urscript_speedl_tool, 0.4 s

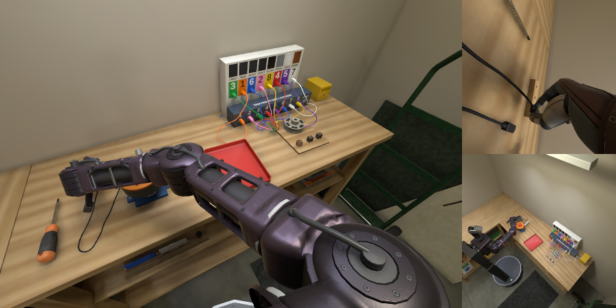R -409 496 393, 18 74 64, -96 -1 28, 2, tips 13 29 104, 14 50 105, 6 37 53, -8 34 48, -18 34 44. Base. Head -37 46. Camera 547, 0 72 69, 100 0 0

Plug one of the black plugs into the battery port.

speedl(in_tool([-0.152, -0.023, -0.163, -0.38, 0.08, 0.11]), a=5)
rq_move(253)
set_thumb([0.000, 0.003, 0.000])
set_index([0.000, 0.000, 0.000])
set_middle([0.000, 0.000, 0.000])
set_ring([0.000, 0.000, 0.000])
set_little([0.000, 0.000, 0.000])
set_base([0.000, 0.000, 0.000])
set_head([0.00, 0.00])
